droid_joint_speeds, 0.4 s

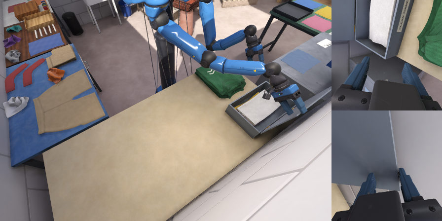R joints -11 62 48 -24 -52 -64, 911 -124 1161, 87 -16 -46, 46 -9 89, 50. L joints 5 14 123 10 -97 -100, 589 218 1028, 64 -12 -76, -74 13 -65, 71. Torso joints 666. Base. Camera 773 -789 1792, -41 32 -85, 69 72 -6

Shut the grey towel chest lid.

[-0.03, -0.20, 0.44, 0.04, -0.23, -0.08, 0.48, 0.00, 0.00, 0.00, 0.00, 0.00, 0.00, 0.25, 0.000, 0.000, 0.000, 0.000]
